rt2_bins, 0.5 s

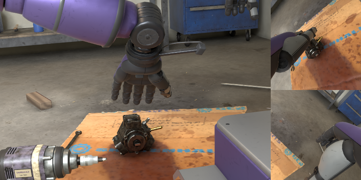R 878 -142 458, 0 0 -100, 100 0 0, 168, tips 26 -19 216, 37 183 218, 7 183 219, -22 184 213, -49 181 180. L 540 302 183, -8 8 -99, -99 8 9, 52, tips 97 -181 131, 47 -251 170, 7 -269 178, -31 -253 171, -70 -215 149. Camera -415 474 598, 95 -14 -30, -16 -98 -6

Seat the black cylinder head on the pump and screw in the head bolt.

0 128 128 128 128 128 128 0 128 128 128 128 128 128 128 128 128 128 128 128 128 128 128 126 128 96 128 129 128 176 128 128 128 128 128 128 128 128 128 128 128 128 128 128 128
